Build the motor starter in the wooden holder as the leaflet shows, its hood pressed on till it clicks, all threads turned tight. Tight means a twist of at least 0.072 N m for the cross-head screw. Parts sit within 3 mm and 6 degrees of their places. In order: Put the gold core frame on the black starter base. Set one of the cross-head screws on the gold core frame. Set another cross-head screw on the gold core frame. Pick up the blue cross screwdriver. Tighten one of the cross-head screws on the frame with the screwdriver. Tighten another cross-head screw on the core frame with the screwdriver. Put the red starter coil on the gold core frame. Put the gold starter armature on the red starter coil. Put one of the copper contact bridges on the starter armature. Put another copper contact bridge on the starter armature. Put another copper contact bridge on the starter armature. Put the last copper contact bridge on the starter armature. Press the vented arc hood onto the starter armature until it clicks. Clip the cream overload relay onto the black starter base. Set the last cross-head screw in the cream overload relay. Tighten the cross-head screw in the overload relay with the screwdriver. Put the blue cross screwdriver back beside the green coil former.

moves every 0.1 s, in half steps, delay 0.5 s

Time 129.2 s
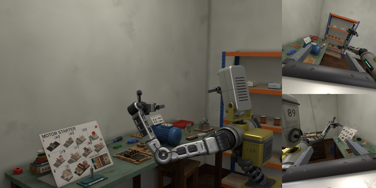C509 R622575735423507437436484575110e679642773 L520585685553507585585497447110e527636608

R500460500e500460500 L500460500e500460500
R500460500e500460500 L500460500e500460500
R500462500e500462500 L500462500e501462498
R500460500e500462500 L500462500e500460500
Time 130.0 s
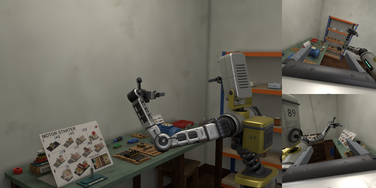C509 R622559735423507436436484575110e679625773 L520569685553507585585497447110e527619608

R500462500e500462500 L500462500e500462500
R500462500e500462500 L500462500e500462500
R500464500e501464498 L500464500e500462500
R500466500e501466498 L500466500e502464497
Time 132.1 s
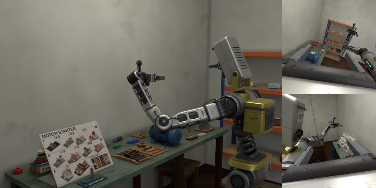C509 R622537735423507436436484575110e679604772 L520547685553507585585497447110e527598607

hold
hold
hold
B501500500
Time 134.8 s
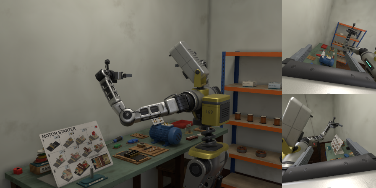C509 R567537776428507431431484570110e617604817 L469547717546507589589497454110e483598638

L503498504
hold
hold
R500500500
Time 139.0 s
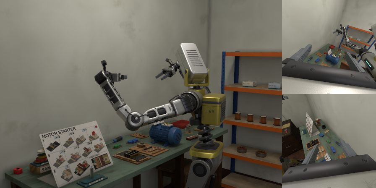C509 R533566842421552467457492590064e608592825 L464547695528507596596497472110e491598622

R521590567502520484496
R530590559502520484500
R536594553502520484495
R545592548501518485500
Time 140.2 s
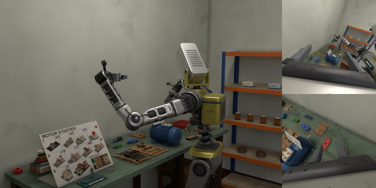C509 R554626881439579501498498600041e624598821 L464547695529507596596497472110e491598622

R589572501499512491500e537536473
R592570496498510489500e536534470
R594564493497510490500
R594564493497510490500
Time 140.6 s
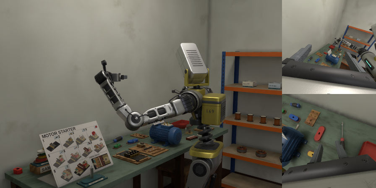C509 R568641884445584505507499600041e633600818 L464547695529507596596497472110e491598622

R591562494497510490500
R576552495498508493500
R554538496499506496500
R533522497499504496500
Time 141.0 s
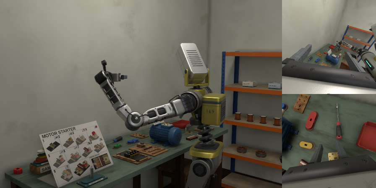C509 R590657883452587508516500599041e640608812 L464547695529507596596497472110e491598622

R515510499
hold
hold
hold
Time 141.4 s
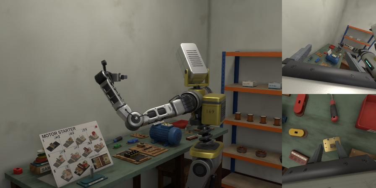C509 R605667882456589509521500598041e645611807 L464547695529507596596497472110e491598622

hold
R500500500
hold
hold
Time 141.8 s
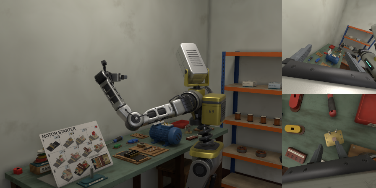C509 R606668882457590509521500598041e645611807 L464547695529507596596497472110e491598622

R505478491
R510454482
R515432476
R517420470
R518414466
R521412465
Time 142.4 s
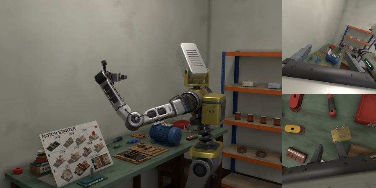C509 R606666882457590510522500598041e646611806 L464547695529507596596497472110e491598622

R521414463
R522416461
R525420458
R529426453
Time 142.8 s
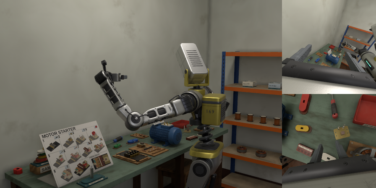C509 R610650875457590510522499598041e653609801 L464547695529507596596497472110e491598622

R534436444
R536446439
R535462442e514516473
R529476453
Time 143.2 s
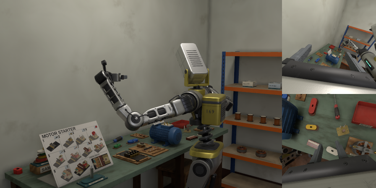C509 R615631867457590510522499598041e658608797 L464547695529507596596497472110e491598622

R516490472
hold
hold
hold
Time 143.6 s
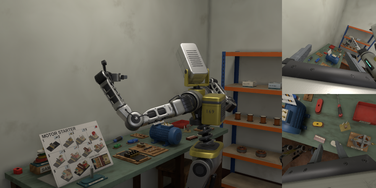C509 R623619854457590510522499598041e662610791 L464547695529507596596497472110e491598622

hold
hold
B501500505
B502500513
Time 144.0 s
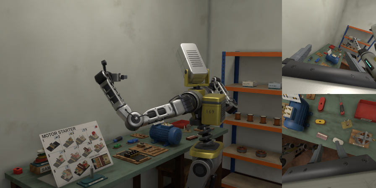C509 R624618851457590510522500598041e663611789 L464547695529507596596497472110e491598622

B503500523
B504500532
B505500541
R497500501 L499500497 B506500550
R497500501500498500500 B507501557
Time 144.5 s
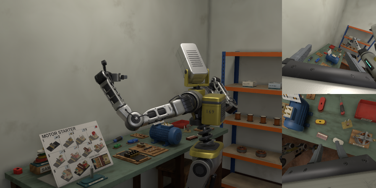C509 R622619852457590509520500598041e661611791 L463547693527507596596497473110e492598621

B508501564
R498498499 B509501569
B510500574
R498500499 L500500500 B510500578
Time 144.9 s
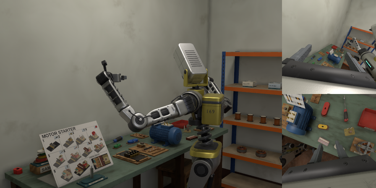C509 R605618855456590505511500599041e647611799 L463547681518507598598497483110e499598610

B510501581
L501500499 B510501583
B510501583
B510501582
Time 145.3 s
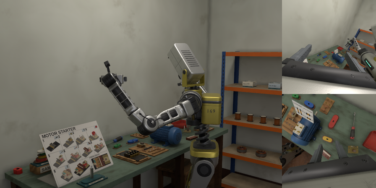C509 R565618855457590495488500599041e622611809 L465547654495507600600497505110e515598594

B510501580
B510501578
B510500574
B509500568
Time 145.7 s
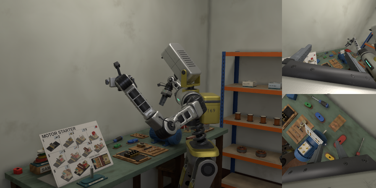C509 R528618846459590486467500594041e589611814 L473547629474507596597497526110e538598580

R501500502 B508500562
B507501555
B506501547
L499500502 B505500539
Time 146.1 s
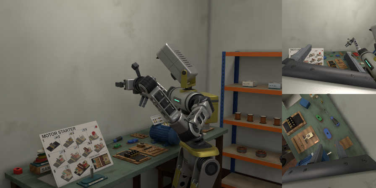C509 R487618826464590475443500582041e558611811 L490547601450507586586497550110e562598571

R502500501 L499500502 B503500530
B502500521
R502500502 B501500511
R502500502500502500500 L498500500 B498500500
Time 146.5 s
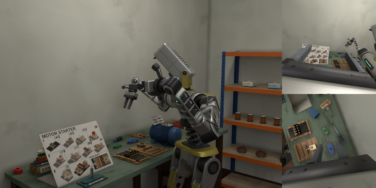C509 R463618807469590470430500572041e536611805 L504547586436507577577497564110e580598569

B489500486
B477500471
R503500505 B465501457
R505500505 L503496505 B454502445
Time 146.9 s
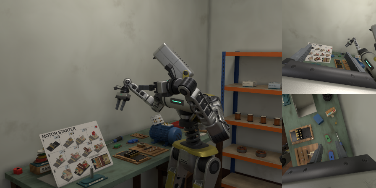C509 R456618799471590468426500567041e528611801 L511547581431507572572497569110e587598569

R503498503 L501498504 B446503436
B441504430
R503500501 B439504427
R502500499 B440504426
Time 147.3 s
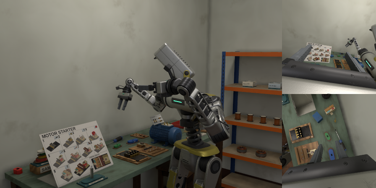C509 R467618809469590470430500572041e544611809 L509547589436507576576496565110e585598573

B443504430
B448504436
B456503446
B466502458
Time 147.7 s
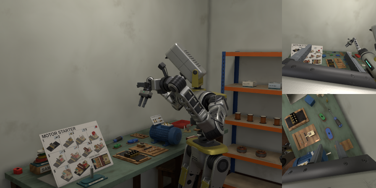C509 R519618843463590477448500585041e589611825 L511547619454507589589497546110e582598585

R496500498 B477501472
R493500498 B489500487
R493500498 L499502496
hold
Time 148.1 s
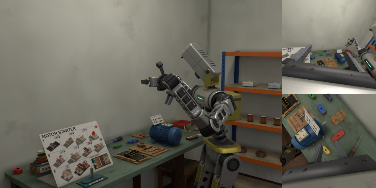C509 R564618861459590484463500593041e634611830 L517547641470507595595497530110e580598597

L499502498
hold
hold
hold
